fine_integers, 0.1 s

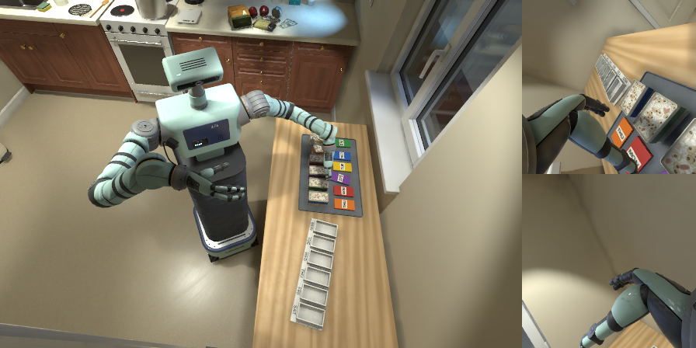R 499 -8 695, -7 97 -24, 98 11 15, 81, tips 13 -10 103, 18 89 104, 3 90 105. L 294 518 162, 13 26 -96, -88 47 0, 81, tips 13 9 104, 18 -87 105, 3 -88 105. Base. Camera 867 -91 1279, -51 22 -83, 37 93 2
49902,-779,69547,-12296,-15501,-11416,8060,1260,-1033,10330,1783,8897,10429,338,8961,10529,29401,51805,16155,-14831,24713,2233,8060,1283,902,10370,1771,-8733,10479,344,-8780,10521,0,0,0

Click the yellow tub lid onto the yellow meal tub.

49886,-769,69551,-12292,-15504,-11421,8060,1258,-1031,10331,1785,8896,10429,337,8961,10529,28374,54176,14884,-14832,24704,2235,6697,1283,-198,10670,1771,-8033,10679,344,-8280,10621,0,8,-1
